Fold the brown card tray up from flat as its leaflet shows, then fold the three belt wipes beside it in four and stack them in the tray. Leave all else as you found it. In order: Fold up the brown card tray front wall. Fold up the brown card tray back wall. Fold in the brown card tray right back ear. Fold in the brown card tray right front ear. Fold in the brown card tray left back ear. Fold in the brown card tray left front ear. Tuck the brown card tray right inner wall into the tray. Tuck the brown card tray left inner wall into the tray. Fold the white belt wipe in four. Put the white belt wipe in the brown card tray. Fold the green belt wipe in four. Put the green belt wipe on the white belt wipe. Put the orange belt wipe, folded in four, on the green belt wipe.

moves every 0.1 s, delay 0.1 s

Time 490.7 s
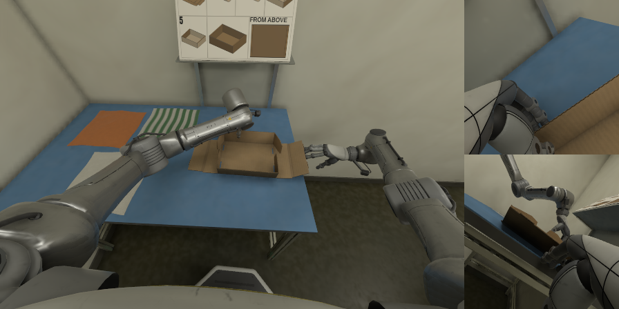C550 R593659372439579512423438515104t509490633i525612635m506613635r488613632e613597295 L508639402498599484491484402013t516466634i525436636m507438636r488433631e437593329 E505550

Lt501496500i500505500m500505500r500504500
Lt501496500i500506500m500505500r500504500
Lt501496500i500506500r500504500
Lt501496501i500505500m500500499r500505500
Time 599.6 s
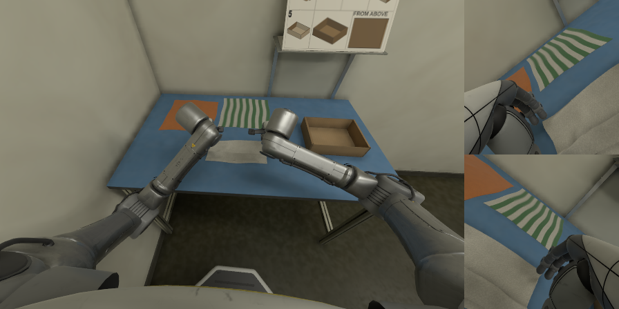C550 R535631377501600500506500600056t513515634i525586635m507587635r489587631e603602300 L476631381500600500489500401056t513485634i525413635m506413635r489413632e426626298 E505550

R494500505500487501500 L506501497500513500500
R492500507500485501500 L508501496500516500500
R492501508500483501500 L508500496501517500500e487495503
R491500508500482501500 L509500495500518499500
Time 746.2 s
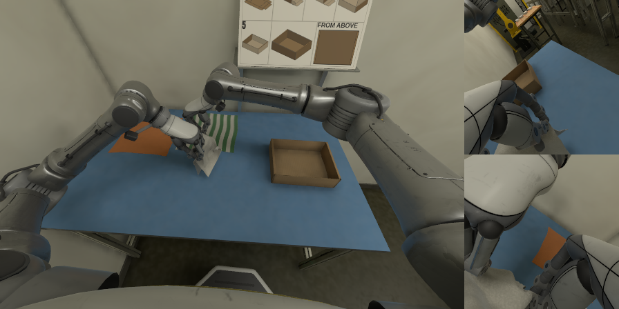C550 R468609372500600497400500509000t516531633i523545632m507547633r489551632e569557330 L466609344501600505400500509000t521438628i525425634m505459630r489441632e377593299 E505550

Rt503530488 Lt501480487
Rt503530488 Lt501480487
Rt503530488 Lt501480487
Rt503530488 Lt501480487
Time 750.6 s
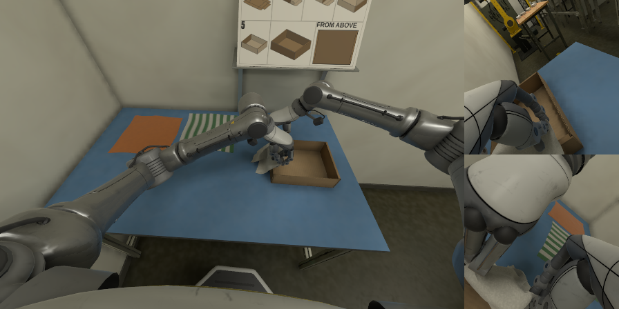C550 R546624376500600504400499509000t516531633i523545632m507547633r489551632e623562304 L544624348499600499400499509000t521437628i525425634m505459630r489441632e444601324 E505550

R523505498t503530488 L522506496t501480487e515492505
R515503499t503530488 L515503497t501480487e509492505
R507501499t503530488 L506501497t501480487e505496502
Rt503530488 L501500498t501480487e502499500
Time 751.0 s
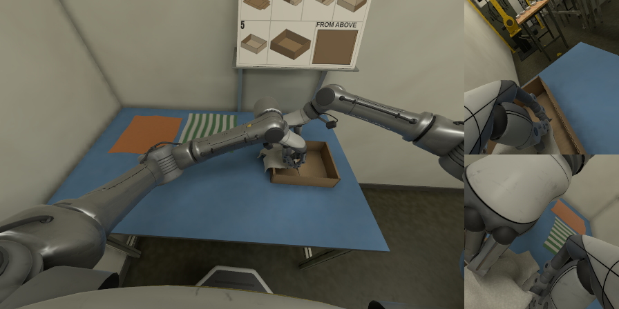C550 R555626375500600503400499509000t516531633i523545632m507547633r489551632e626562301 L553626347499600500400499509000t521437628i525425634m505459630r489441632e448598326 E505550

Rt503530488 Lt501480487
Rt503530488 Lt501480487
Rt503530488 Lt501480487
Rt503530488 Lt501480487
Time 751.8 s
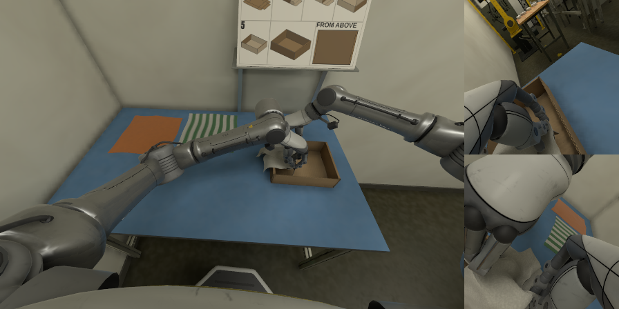C550 R555626375500600503400500509000t516531633i523545632m507547633r489551632e626562301 L553626347500600500400500509000t521437628i525425634m505459630r489441632e448599325 E505550

Rt503530488 Lt501480487
Rt503530488 Lt501480487
Rt503530488 Lt501480487
Rt503530488 Lt501480487
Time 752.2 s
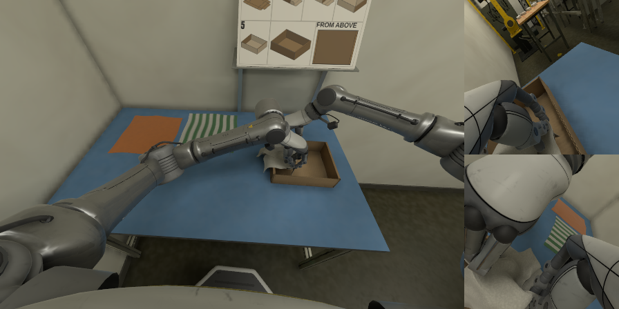C550 R555626375500600503400500509000t516531633i523545632m507547633r489551632e626562301 L553626347500600500400500509000t521437628i525425634m505459630r489441632e448599325 E505550

Rt503530488 Lt501480487
Rt503530488 Lt501480487
Rt503530488 Lt501480487
Rt503530488 Lt501480487
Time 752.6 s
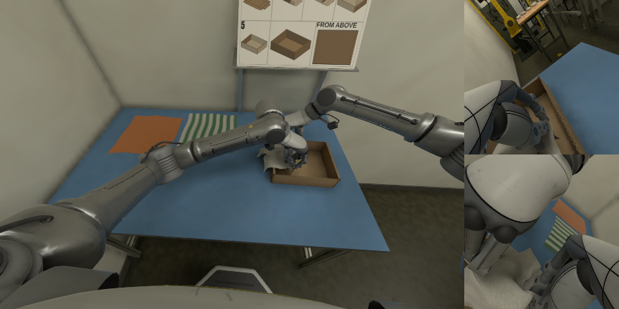C550 R555626375500600503400500509000t516531633i523545632m507547633r489551632e626562301 L553626347500600500400500509000t521437628i525425634m505459630r489441632e448599325 E505550

Rt503530488 Lt501480487
Rt503530488 Lt501480487
Rt503530488 Lt501480487
Rt503530488 Lt501480487
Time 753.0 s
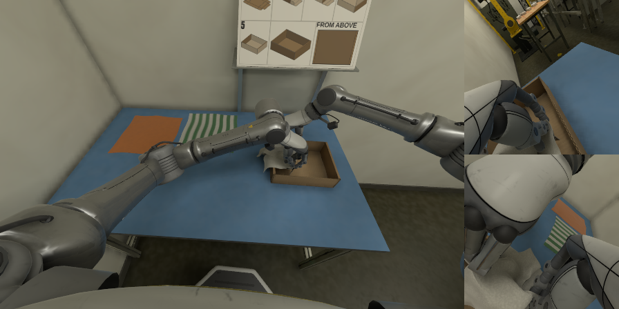C550 R555626375500600503400500509000t516531633i523545632m507547633r489551632e626562301 L553626347500600500400500509000t521437628i525425634m505459630r489441632e448599325 E505550

Rt503530488 Lt501480487
Rt503530488 Lt501480487
Rt503530488 Lt501480487
Rt503530488 Lt501480487
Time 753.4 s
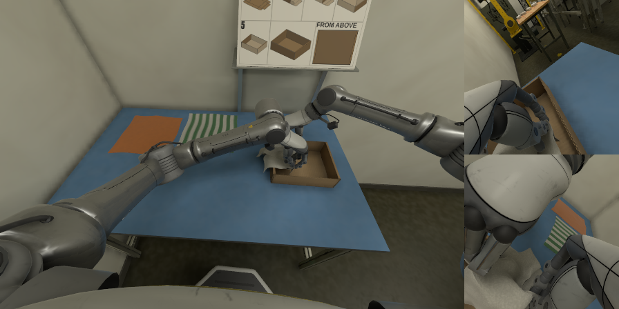C550 R555626375500600503400500509000t516531633i523545632m507547633r489551632e626562301 L553626347500600500400500509000t521437628i525425634m505459630r489441632e448599325 E505550

R500499500t503530488 Lt501480487
R503500500t503530488 L503501498t501480487
R507501500t503530488 L507502498t501480487
R511502499t503530488 L511503497t501480487
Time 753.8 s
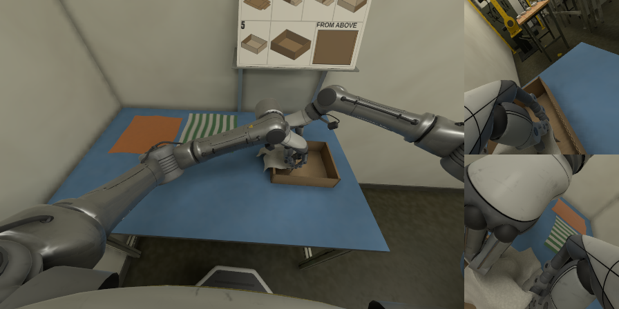C550 R556627375500600503400500509000t516531633i523545632m507547633r489551632e627563300 L554626347500600500400500509000t521437628i525425634m505459630r489441632e450598325 E505550

R514504499t503530488 L514505497t501480487
R515505499t503530488 L515505496t501480487
R515505499t503530488 L514505497t501480487
R514505499t503530488 L514506497t501480487
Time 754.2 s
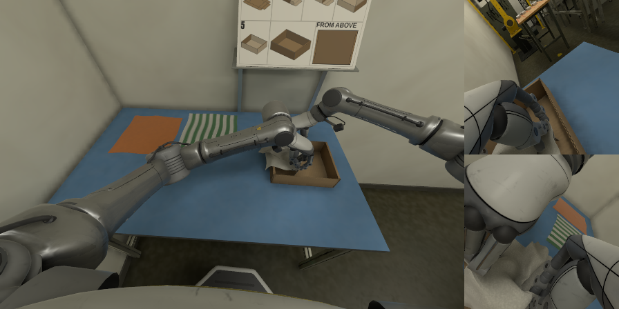C550 R562629375500600503400499509000t516531633i523545632m507547634r489551632e628564298 L560629346500600499400500509000t521437628i525425634m505459630r489441632e455598325 E505550

R514506499t503530488 L514507497t501480487
R514507499t503530488 L514507497t501480487
R514508499t503530488 L514508497t501480487
R513508499t503530488 L514509496t501480487
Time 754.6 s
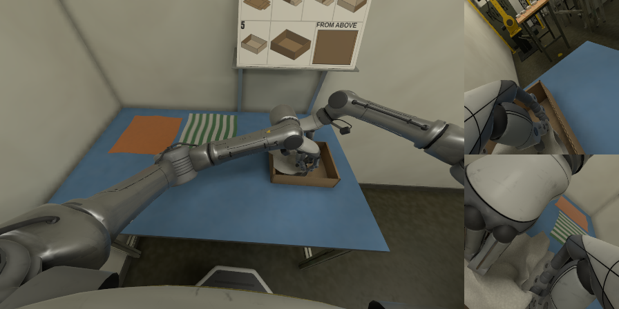C550 R569632374500600503400499509000t516531633i523545632m507547633r489551632e630565296 L566632346500600499400500509000t521437628i525425634m505459630r489441632e461598323 E505550

R513508499t503530488 L513509497t501480487
R513508499t503530488 L513508497t501480487
R513508499t503530488 L513509497t501480487
R513509499t503530488 L513510496t501480487
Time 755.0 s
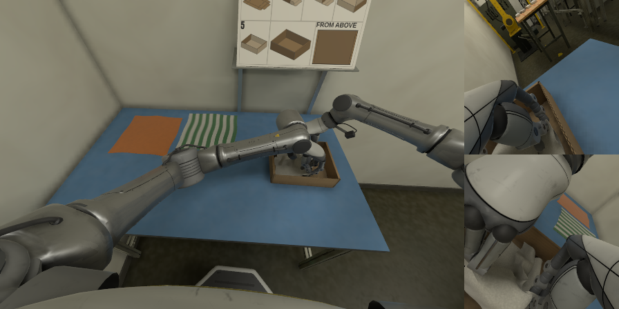C550 R574636374500600503400499509000t516531633i523545632m507547633r489551632e631567294 L572636345500600499400500509000t521437628i525425634m505459630r489441632e466598322 E505550

R513510498t503530488 L512510497t501480487
R512510498t503530488e499503500 L512510497t501480487e512495500
R512509499t503530488 L512510497t501480487e510489504
R512509500t503530488 L511510497t501480487e509487505
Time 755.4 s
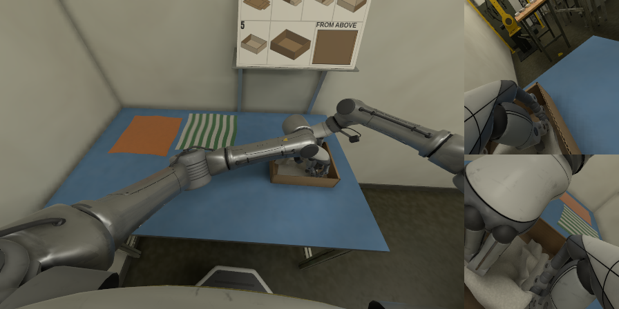C550 R580641373500600503400499509000t516531633i523545632m507547633r489551632e632568292 L578640345499600499400500509000t521437628i525425634m505459630r489441632e471596322 E505550

R511510499t503530488 L510511497t501480487e510488504
R508508499t503530488 L508509497t501480487e509491502
R506506499t503530488 L506505497t501480487e507492501
Rt503530488 L502502498t501480487e505495501
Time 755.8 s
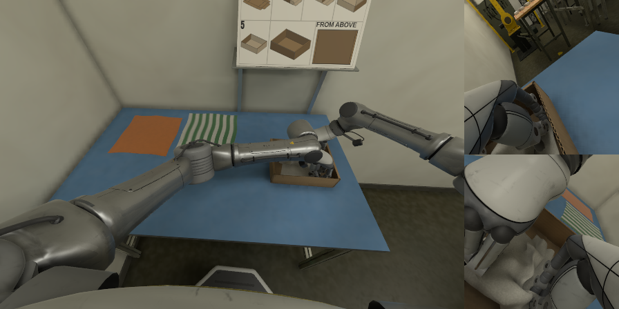C550 R584644373500600503400499509000t516531633i523545632m507548634r489551632e632570292 L582645344500600500400500509000t521437628i525425634m505459630r489441632e474592323 E505550

Rt503530488 Lt501480487
Rt503530488 Lt501480487
Rt503530488 Lt501480487
Rt502529489r500501500 Lt501481487
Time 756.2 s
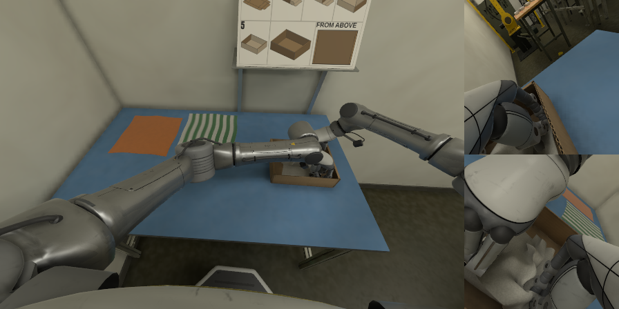C550 R585645373500600503400500509000t516531633i523545632m507548634r489551632e632570292 L583645344500600500400500509000t521437628i525425634m505459630r489441632e474592323 E505550

Rt501522493i499497498m499502499r500507501 Lt499494495i498512497m501492502r500495500
Rt499505499i502517503m500518502r500517501 Lt495520504i499503500m501472508r500491500
Rt498492502i504530503m500527502r500525500 Lt493537506i499497501m501463507r500487500
R499501499t498487502i501526502m500522501 Lt494536505i500494501m501475502r500489500
Rt498487502i499525500m499517499r500511499 Lt496525502m500484498r500489500
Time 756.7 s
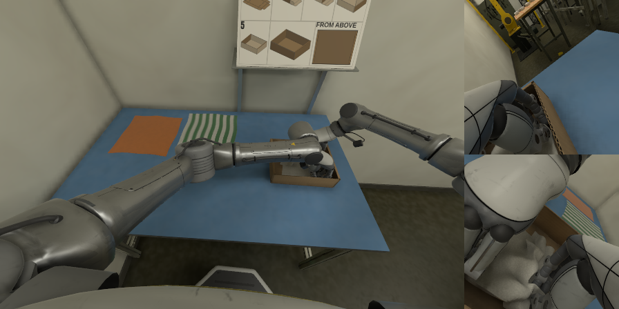C550 R585645373500600504400500509021t515530633i526566635m507570636r489572632e632570292 L583645344500600500400500509020t516463633i525424635m506429637r489430631e474592323 E505550

R499499499t499495500i498517499m500507499r500504499 L499499499t499509500m500491498
Rt500499500m500502500 Lt500502500
Ri500499501 Lm500496500
Rt500504500i501501501m500501500 L500499499m500498501
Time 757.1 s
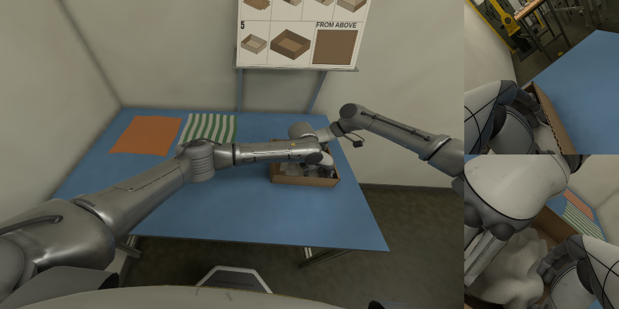C550 R585645373500600504400499509044t514522634i524586634m507580635r489579631e632570292 L583645344500600500400500509042t514478634i525420635m506419634r489421631e474592323 E505550

R500499499t501511499i501497501m500499500 Lm500499501e503493503
R501498499t501517497i500494499m500497499r500499500 L500498499i500501500m500501501
Rt501517496i499490499m500495499 L500498499e503491504
R500497499t500509498i500494499r500497500 L500497499m500503500e503492503
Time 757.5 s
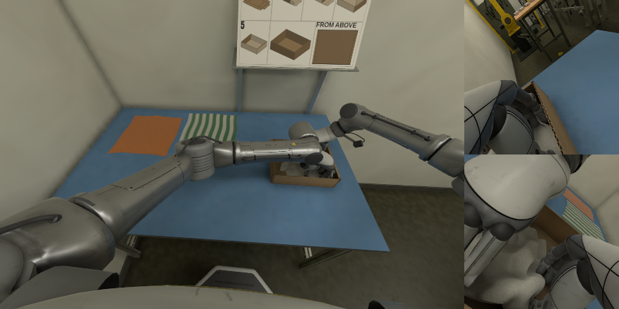C550 R585645373500600504400500509027t516536632i525581635m507578635r489579631e632570292 L583645344500600500400500509042t514478634i525421635m506418635r489421631e474589325 E505550

R500496499t499501500i500498500m500497500r500496500 L500496499
R500495499t498496502r500496500 L499495499m500502500
R499493499t498495502i500501501 L499494499
R498490499m500500501r500498500 L498491499
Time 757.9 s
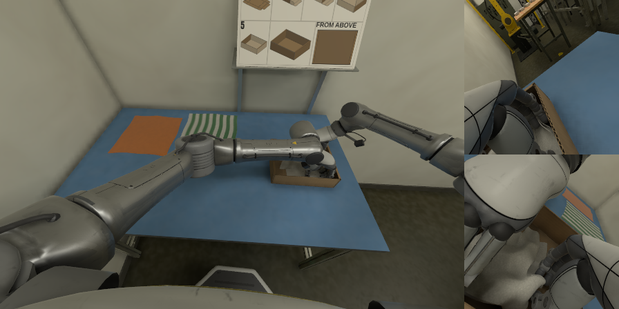C550 R586644373500600504400500509021t517538632i524577635m507574634r489574631e632569291 L583644344500600500400500509040t514477634i525421635m506421635r489421631e474588325 E505550

R498488499t499497501m500500501r500498500 L497488499
R497486498r500498500 L497485499
R496483499t498489501i500499500m500502500r500504500 L497483499
R497480499t498488500i500501500m500505500r500507500 L497481499
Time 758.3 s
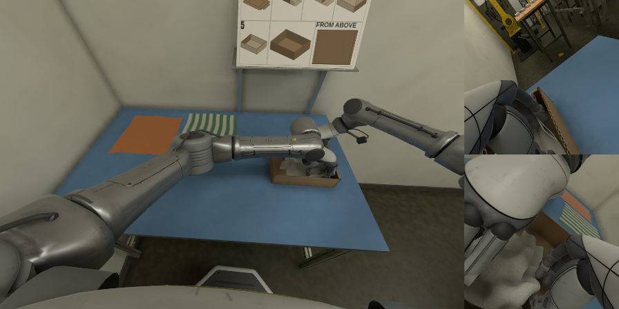C550 R585639373500600504400500509025t516534634i524578635m507574635r489572631e633566291 L583639344500600500400500509040t514477634i525421635m506421635r489421631e473585327 E505550

R498479499 L496479498
R501478499t499496500 L496478492
R504478499 L495479486
R506480498 L496480484
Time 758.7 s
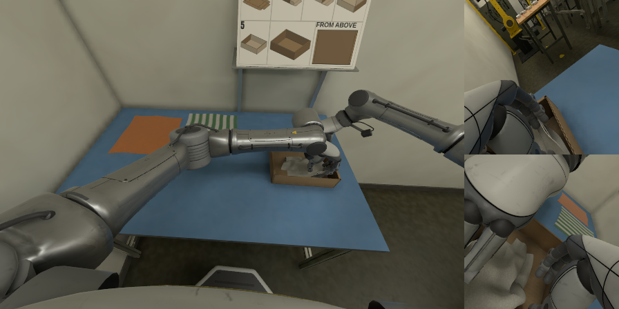C550 R585630373500600504400500509040t514523634i524579635m507579635r489579631e635562290 L582630342500600500400500509040t514477634i525421635m506421635r489421631e470583329 E505550

R505483498 L496482486
R503487499 L496487490
R501491499 L496491493
R500495499 L497495496
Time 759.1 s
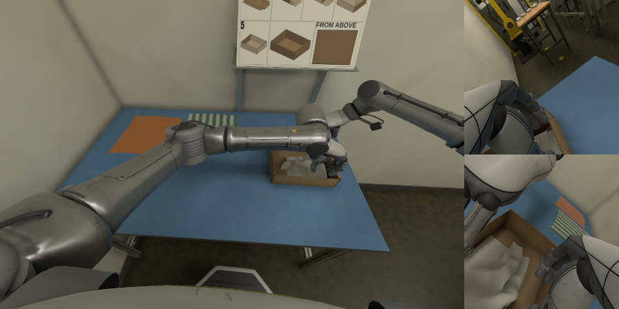C550 R588624373500600504400500509040t514523634i524579635m507579635r489579631e636560289 L580624337500600500400500509040t514477634i525421635m506421635r489421631e468581331 E505550

R499497499
hold
hold
hold
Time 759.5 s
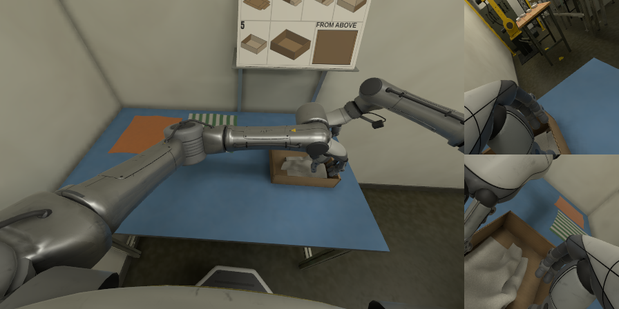C550 R588623373500600504400500509040t514523634i524579635m507579635r489579631e636560289 L580623337500600500400500509040t514477634i525421635m506421635r489421631e468581330 E505550

hold
R498499499e498498503
R497499499 L498499499
hold
hold
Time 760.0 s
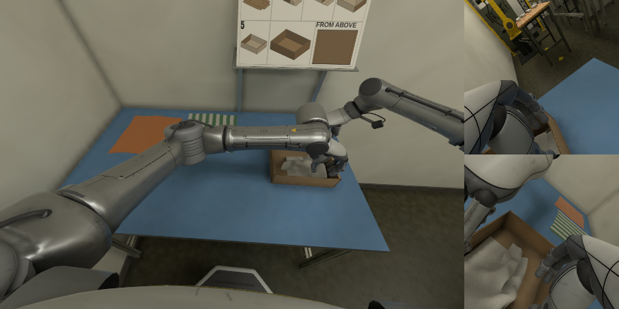C550 R587623373500600504400499509040t514523634i524579635m507579635r489579631e636558290 L580623337500600500400500509040t514477634i525421635m506421635r489421631e468581331 E505550

hold
L495499503500500498500
L491499507500500495500
R498499499 L488500512500500492500
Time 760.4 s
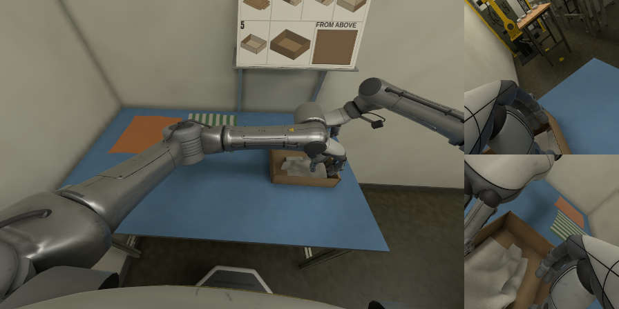C550 R587623373500600504400499509040t514523634i524579635m507579635r489579631e636559290 L578623338503600500400503509040t514477634i525421635m506421635r489421631e465583331 E505550

L486501515499500490500
L484501518499500489500
L484501517499500489500
L485502516499500489500
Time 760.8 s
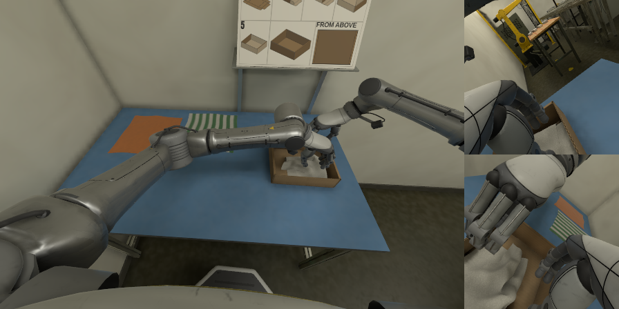C550 R587623373500600504400500509040t514523634i524579635m507579635r489579631e636559289 L573624345519598498402519509040t514477634i525421635m506421635r489421631e455589330 E505550

L486503516499500490500
L487507514499500493500
L488512512
L489515510
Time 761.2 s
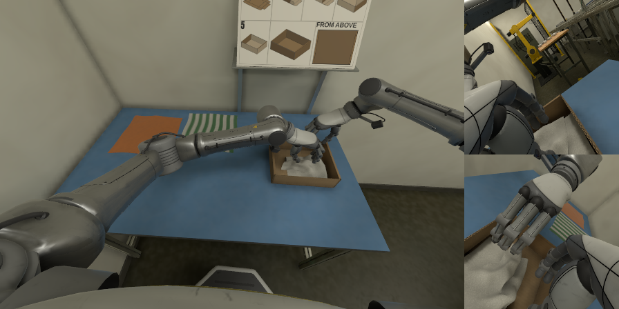C550 R587623373500600504400500509040t514523634i524579635m507579635r489579631e636559289 L569627352529596497405529509040t514477634i525421635m506421635r489421631e448593329 E505550

L490517508
L492517507
L493518506
L494519505
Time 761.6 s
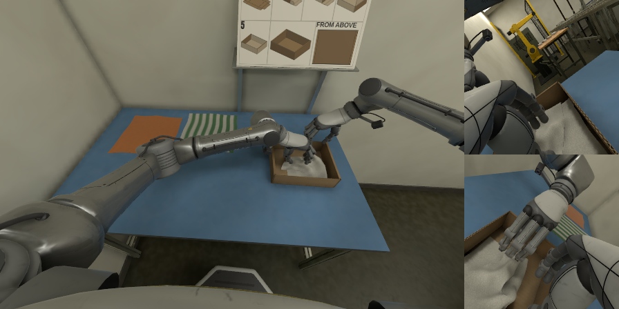C550 R587623373500600504400500509040t514523634i524579635m507579635r489579631e636559289 L565635356529596497405529509040t514477634i525421635m506421635r489421631e446595328 E505550

L495519504
L497514502
L498510501
L498507500
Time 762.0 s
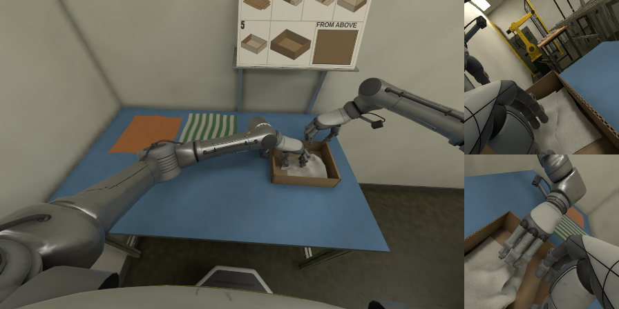C550 R587623373500600504400500509040t514523634i524579635m507579635r489579631e636559289 L564642357529596497405529509040t514477634i525421635m506421635r489421631e447598326 E505550

L498506499
L498505499
L499504499
L499502499
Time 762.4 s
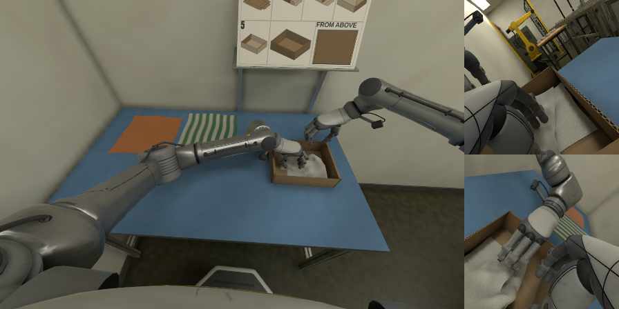C550 R587623373500600504400500509040t514523634i524579635m507579635r489579631e636559289 L564645358529596497405529509040t514477634i525421635m506421635r489421631e447599325 E505550

L499501498
hold
Lt500500501
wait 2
L499501497t500501500e500499501
L499501495e499500500
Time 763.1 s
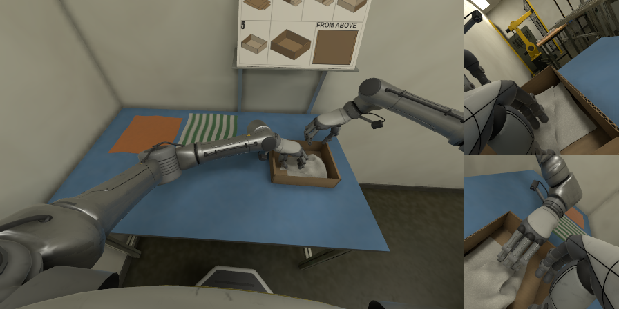C550 R587623373500600504400500509040t514523634i524579635m507579635r489579631e636559290 L564645358528596498405528509039t514476634i525421635m506421635r489421631e447598326 E505550

L499501492e499502498
L499501491e498504497
L498501490t500502500e498504498
L498501490
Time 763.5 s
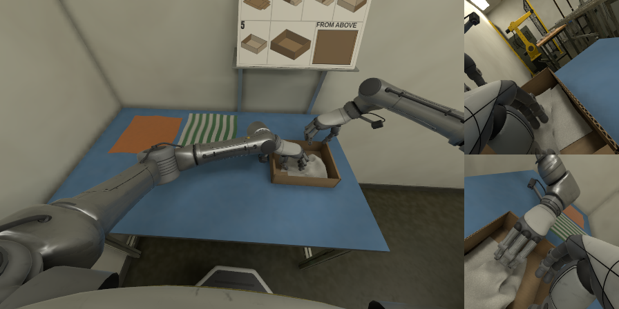C550 R587623373500600504400500509040t514523634i524579635m507579635r489579631e636559290 L564645355528596497405529509038t514476634i525421635m506421635r489421631e445599325 E505550

L498501491
L499501491t499503501
L499501490
L498501490t499503501
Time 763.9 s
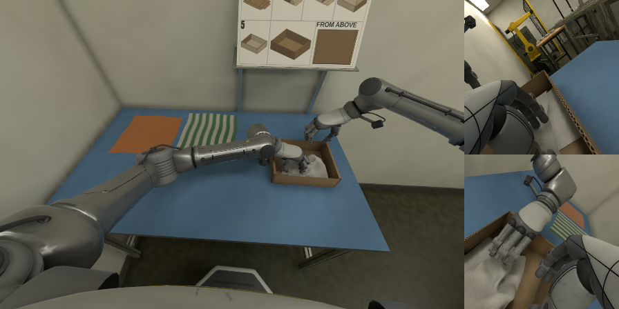C550 R587623373500600504400500509040t514523634i524579635m507579635r489579631e636559290 L564645351529596498405529509039t514476634i525421635m506421635r489421631e444601324 E505550

L498501490
L498501490
L498501490t499504500
L499501490
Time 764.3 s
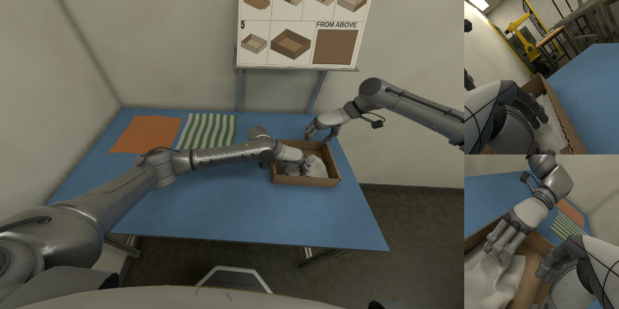C550 R587623373500600504400500509040t514523634i524579635m507579635r489579631e636559290 L563645348529596497405529509039t514477634i525421635m506421635r489421631e443602323 E505550

L499502492
L499502494
hold
hold
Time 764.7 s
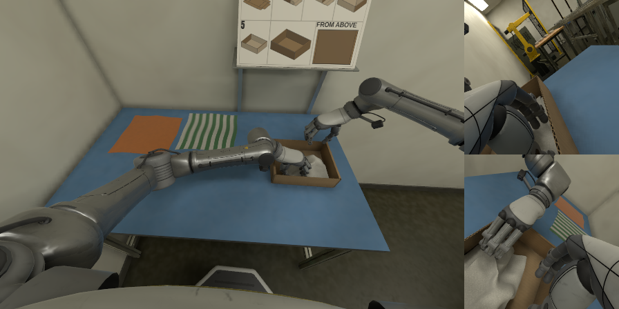C550 R587623373500600504400500509040t514523634i524579635m507579635r489579631e636559290 L563645346528596498405528509040t514478634i525421635m506421635r489421631e442603323 E505550

Lt500502500
L499501497
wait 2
Lt500502501
hold
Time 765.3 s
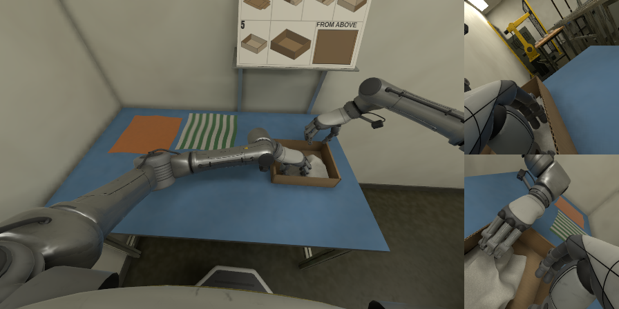C550 R587623373500600504400500509040t514523634i524579635m507579635r489579631e636559290 L563645346528596497405529509040t514478634i525421635m506421635r489421631e442603323 E505550

hold
L499496499
L498489499
L498480500t500500499
L497474500t500498499
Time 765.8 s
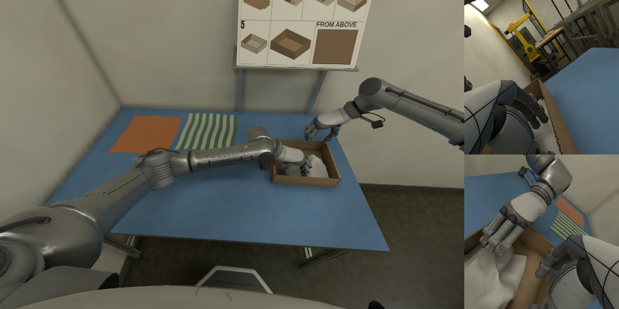C550 R587623373500600504400499509040t514523634i524579635m507579635r489579631e636558289 L563640346529596497405529509042t514479635i525421635m506421635r489421631e442601324 E505550

L497472500
L496473499t500499500
L493475499500498500500
L488477500500497501500
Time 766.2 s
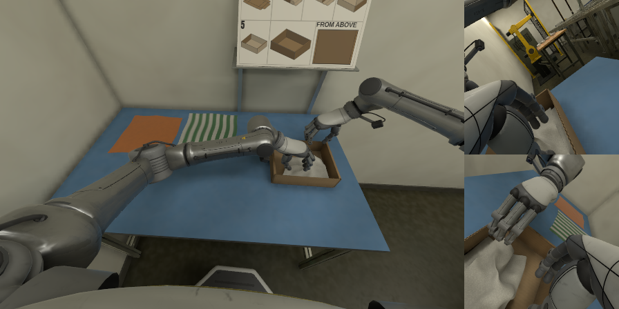C550 R587623373500600504400499509040t514523634i524579635m507579635r489579631e636558289 L561629346529596498405529507040t514477634i525421635m506421635r489421631e439597327 E505550

L482482500500494503500
L478487499500492504500
L475490498499491504500
L475490498499491504500
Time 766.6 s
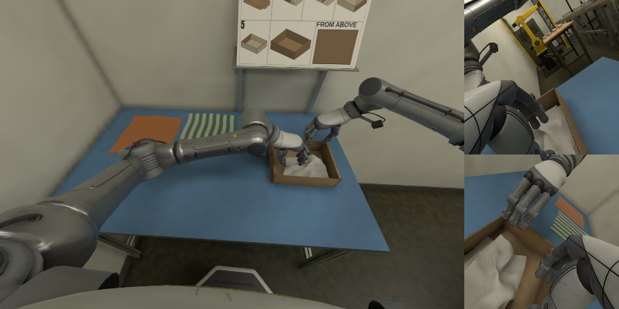C550 R587623373500600504400499509040t514523634i524579635m507579635r489579631e636558290 L553623347524597500403524497040t514477634i525421635m506421635r489421631e432597327 E505550

L475491499500491504500
L476492500500492504500
L481493499500494504500
L486495499500496503500
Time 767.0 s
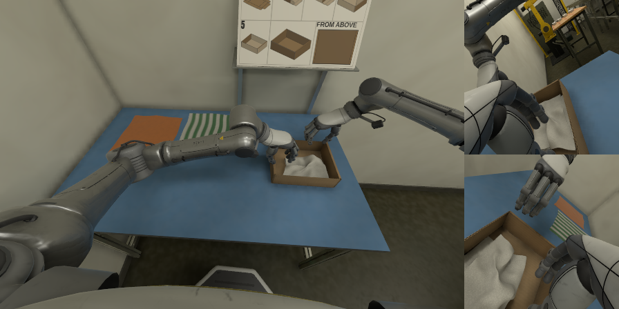C550 R587623373500600504400499509040t514523634i524579635m507579635r489579631e636559290 L543620347518598503403519485040t514477634i525421635m506421635r489421631e426596326 E505550

L493497499
hold
hold
R501498498500503500500 L502500501500496501500t500502500i500498500m500498500r500498500
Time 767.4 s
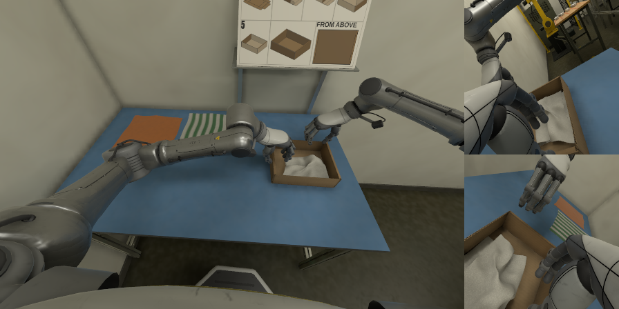C550 R587623373500600504400500509040t514523634i524579635m507579635r489579631e636559290 L541619347517598503403517483040t514477634i525421635m506421635r489421631e424596326 E505550

R503497497500505500500 L505500503499491501500
R505497497500507501500 L508500505499487502500
R506497497500510501500 L510501507499485502500
R507496496500511501500 L511502508499484502500
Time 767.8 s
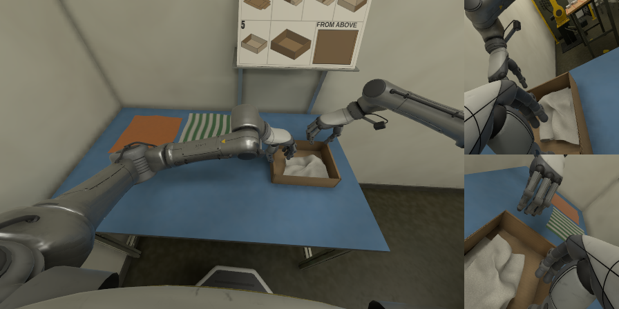C550 R590623372499600503402499520040t514523634i524579635m507579635r489579631e639557286 L545620350514599504407514467044t514479634i525419635m506419635r489419632e431599325 E505550

R507496495501510501500 L511501509499483503500
R507496496501510501500 L511501509499483503500
R507496496500510501500 L511501508499483503500
R507496496500511501500 L511501508499483503500
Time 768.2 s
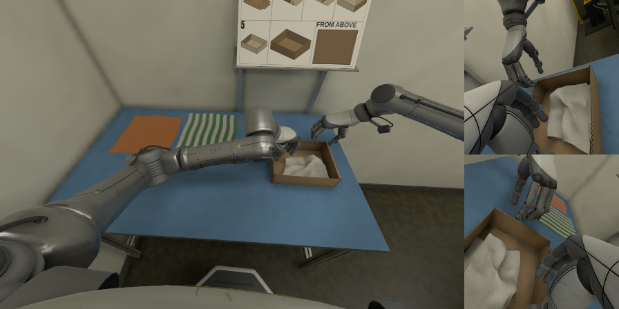C550 R593621371498600504406497535040t514523634i524579635m507579635r489579631e642556281 L549621354509600504418509444044t514479634i525419635m506419635r489419632e441601324 E505550

R506496496501511502500 L511501508500483502500
R507496496501510501500 L511502508500483502500
R506497496500510501500 L511503509499483503500
R506497496500511501500 L510505509499483502500
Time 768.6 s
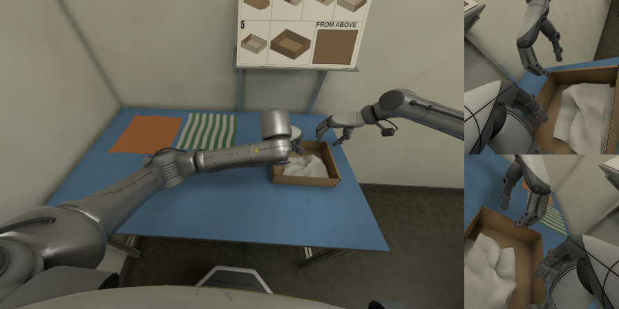C550 R596620370497600505413495549040t514523634i524579635m507579635r489579631e645553275 L554622358504600503434505425044t514479634i525419635m506419635r489419632e452602323 E505550

R507497496500511501500e505492490 L509507509499483501500
R507496496501510501500 L508509509499483501500
R507495496501510501500 L508509509500483501500
R506496495500510501500 L508509509500483501500
